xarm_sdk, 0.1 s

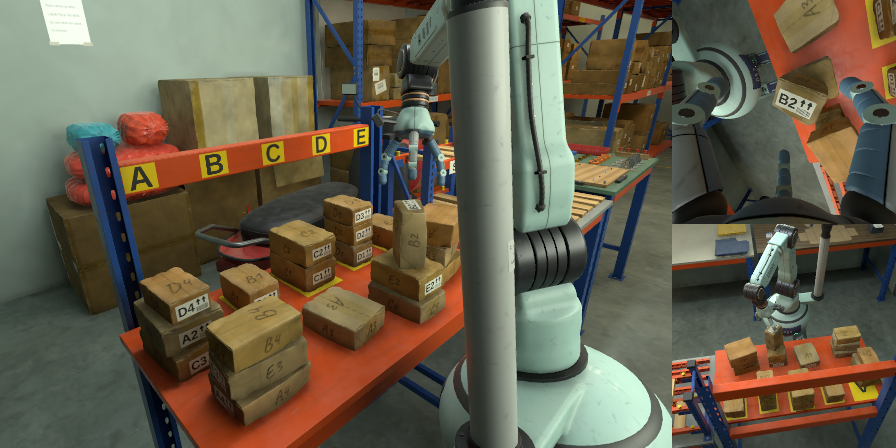R 271 -123 317, -22 29 -93, 56 -75 -36, 132, tips 0 -74 147, 64 37 146, -64 37 147. Base. Camera -238 573 545, 68 -63 -37, -68 -73 -2
arm.set_servo_cartesian([270.7, -122.7, 316.9, -158.7, 0.0, 36.7])
arm.set_gripper_position(788)
arm.move_thumb(0.0, -73.6, 146.8)
arm.move_index(64.0, 37.2, 146.4)
arm.move_middle(-64.1, 37.0, 146.8)
base.move(0.0, 0.0, 0.0)

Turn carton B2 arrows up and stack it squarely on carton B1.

arm.set_servo_cartesian([279.1, -112.7, 316.4, -158.6, 0.0, 59.1])
arm.set_gripper_position(789)
arm.move_thumb(0.0, -74.1, 146.6)
arm.move_index(64.3, 36.6, 146.3)
arm.move_middle(-64.4, 36.8, 146.4)
base.move(0.0, -0.1, 0.0)
